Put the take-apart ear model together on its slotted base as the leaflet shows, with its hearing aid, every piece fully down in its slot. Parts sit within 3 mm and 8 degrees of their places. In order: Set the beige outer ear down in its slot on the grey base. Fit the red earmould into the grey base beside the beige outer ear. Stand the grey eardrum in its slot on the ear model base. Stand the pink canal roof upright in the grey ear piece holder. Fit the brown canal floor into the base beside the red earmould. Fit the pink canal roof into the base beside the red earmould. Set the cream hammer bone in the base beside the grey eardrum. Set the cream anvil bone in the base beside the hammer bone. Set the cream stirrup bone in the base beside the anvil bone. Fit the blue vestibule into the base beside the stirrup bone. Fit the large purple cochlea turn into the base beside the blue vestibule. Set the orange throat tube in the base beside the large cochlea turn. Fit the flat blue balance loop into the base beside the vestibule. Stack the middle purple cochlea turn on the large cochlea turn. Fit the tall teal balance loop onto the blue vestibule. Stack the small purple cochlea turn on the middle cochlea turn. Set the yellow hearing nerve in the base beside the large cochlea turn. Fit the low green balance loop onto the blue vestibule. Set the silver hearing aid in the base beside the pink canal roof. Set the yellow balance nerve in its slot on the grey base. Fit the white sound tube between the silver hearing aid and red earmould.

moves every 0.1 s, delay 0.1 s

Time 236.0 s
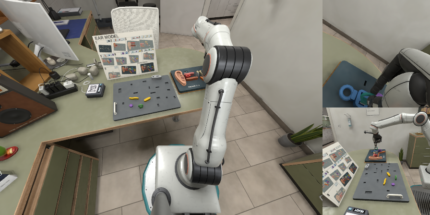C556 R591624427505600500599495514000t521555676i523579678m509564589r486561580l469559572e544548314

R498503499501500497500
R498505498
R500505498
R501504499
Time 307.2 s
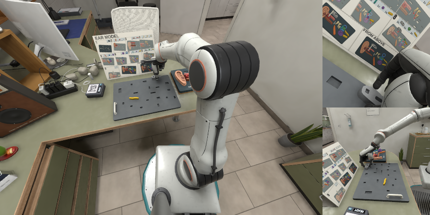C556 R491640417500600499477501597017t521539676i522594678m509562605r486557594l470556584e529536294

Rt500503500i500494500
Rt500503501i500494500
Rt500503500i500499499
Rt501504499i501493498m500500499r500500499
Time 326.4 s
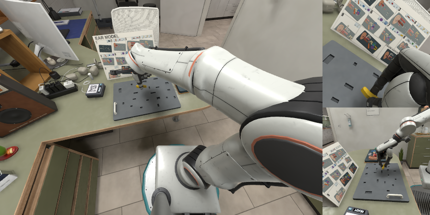C556 R477612373498600502481497598000t521551677i523579678m509563590r486560580l469559573e541524254

R548494520
R548498521
R548500520
R548500520
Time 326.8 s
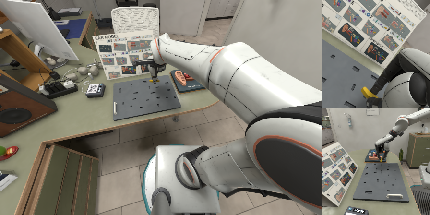C556 R497617385498600502481498598000t521551677i523579678m509564589r486560579l469560572e541529255

R548500520
R548500520
R548499520
R547500520
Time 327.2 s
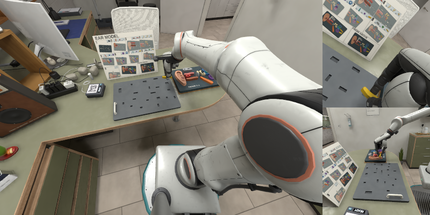C556 R515617392498600502481498598000t521551677i523579678m509564589r486560579l469560572e539529259

R547500520
R548500519500500499500
R547499519
R547499520
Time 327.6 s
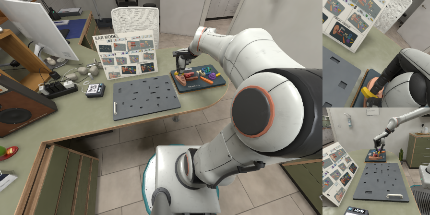C556 R536617401498600502480498598000t521551677i523579678m509564589r486560579l469560572e539529268

R547500520
R548500520
R548499520
R547499520501500500500
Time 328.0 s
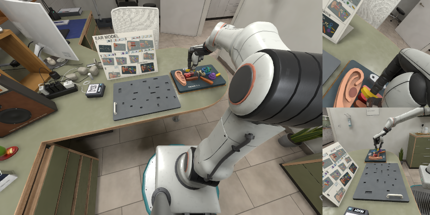C556 R559617411498600502480498598000t521551677i523579678m509564589r486560579l469560572e544531279

R546500519
R547500519
R547499520
R547499520
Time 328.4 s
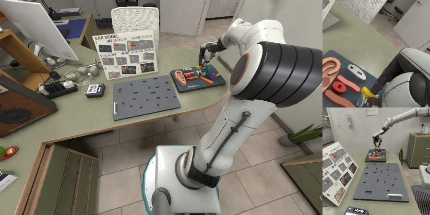C556 R577617419498600502480498598000t521551677i523579678m509564589r486560579l469560572e551536291

R547500520
R547503519
R545508519
R541514517
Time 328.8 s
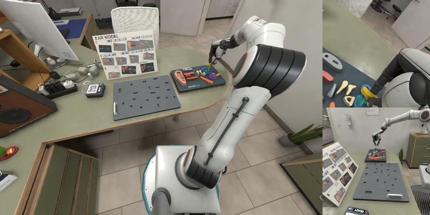C556 R597619427498600502480498598000t521551677i523579678m509564589r486560579l469560572e562544304

R532519513501499499500
R522519509
R511515505
R505509501
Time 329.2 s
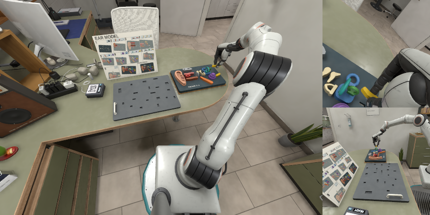C556 R608627432498600502479498598000t521551677i523579678m509564589r486560579l469560572e568551311

hold
R499500499500501500500
hold
R499499500
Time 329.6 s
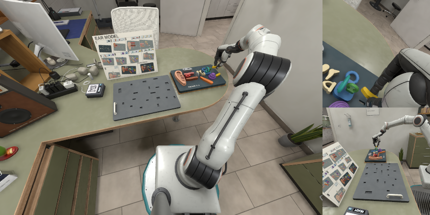C556 R608628432498600502479498598000t521551677i523579678m509564589r486560579l469560572e568551311

hold
R499500499
R498502499501500500500
R498503499
R499504499
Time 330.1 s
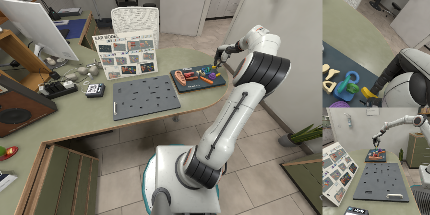C556 R608629432498600503479497598000t521551677i523579678m509564589r486560579l469560572e568551310

R500504499
R500505499
R500504499
R499504499
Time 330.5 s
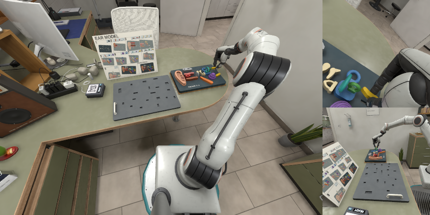C556 R608632432498600503479497598000t521551677i523579678m509564589r486560579l469560572e568551311

R499504500
R499504500
R500504499
R500504499
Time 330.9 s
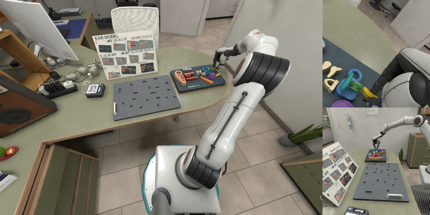C556 R608633432498600503479497598000t521551677i523579678m509564589r486560579l469560572e568552311

R500505499500501500500
R499505499
R499504499
R500504499
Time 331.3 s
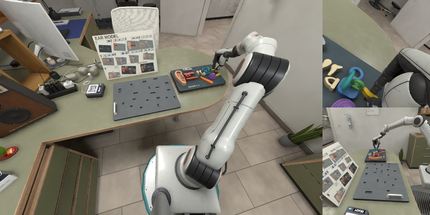C556 R608636432498600503480497598000t521551677i523579678m509564589r486560579l469560572e569552311

R500504500
R500504500
R499504499
R500505499
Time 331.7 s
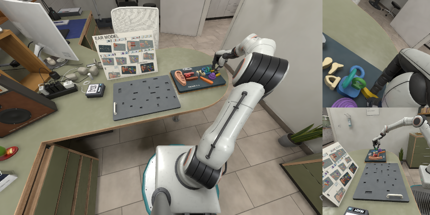C556 R608638432498600503480497598000t521551676i523579678m509564589r486560579l469560572e569552312

R500506499
hold
hold
Rt501511497i502489496r500501500
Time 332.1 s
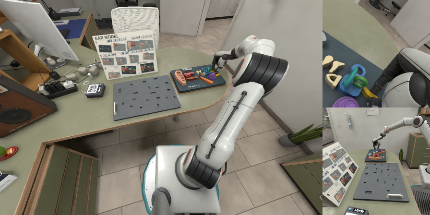C556 R608639432498600503480497598000t521551677i523578678m509564589r486560579l469560572e569553312

R500499499t501505499i501495499
Rt500499500i500501500r500499500
Rt500499500r500499500
R499499500t500498500i500502500
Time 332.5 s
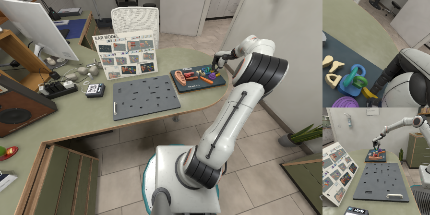C556 R608639432498600503480497598002t521549677i523580679m509564589r486560580l469560572e569552312

Rt500498500i500502500
Rt500496500i499505500m500500501l500500501
R500497499t500496500i499506500m500500503r500499502l500499502
R500493499t500496500m500498510r500498509l501497507
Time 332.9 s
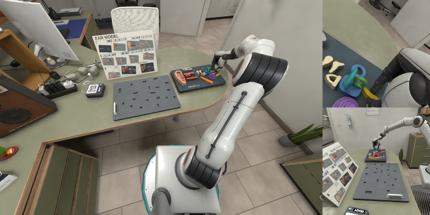C556 R608639432498600503480497598008t521545677i522585679m509564591r486559581l468559574e569553312

R500486499t500499500m500499506r500498507l502495507
R499480499t500502500m500499510l501498507
R499476499m499500508r500500503l500501504
R499476499r500500503l500501504
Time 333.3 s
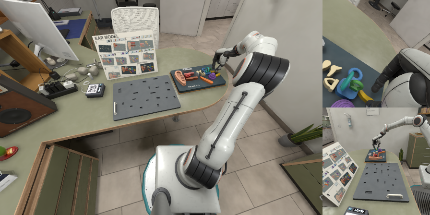C556 R608630432498600503480497598007t521546677i522587679m509562603r486558589l469556582e568551311

R500480500t500501500
R500487500m500500502r500500503
R500493499r500500503l501499501
hold
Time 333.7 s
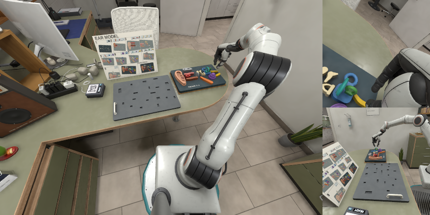C556 R608626432498600503480497598006t521547677i522587679m509562605r486557592l469556584e568551310

Rr500500502
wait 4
R498499499
hold
hold
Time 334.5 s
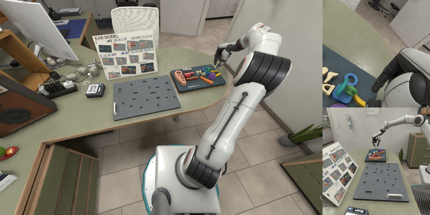C556 R608626432498600503480497598006t521546677i522587679m509562606r486557594l470555585e568551310

hold
Rt500499500i500501500
Rt500489502i500514503m499502508
Rt499468504i502530504m498514542
Rt500450500i507548500m497552566
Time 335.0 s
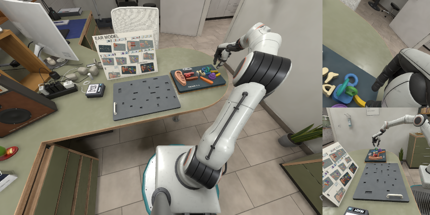C556 R608626432498600503480497598027t521534679i523602682m508563620r486557594l470555585e568551310

Rt501456498i509543497m498582558
Rt501468495i509531495m502561529
Rm503534503
Rm503514499
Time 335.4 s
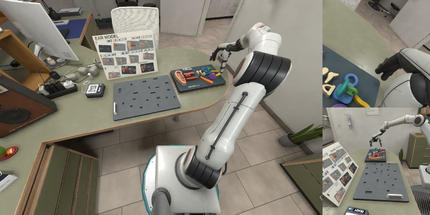C556 R608626432498600503480497598136t522486676i533647677m508639679r486557594l470555585e568551310

hold
hold
R494495496500501500500t500505501i500497501m500498500
R487490493500503500500t500512501i500490501m500492500
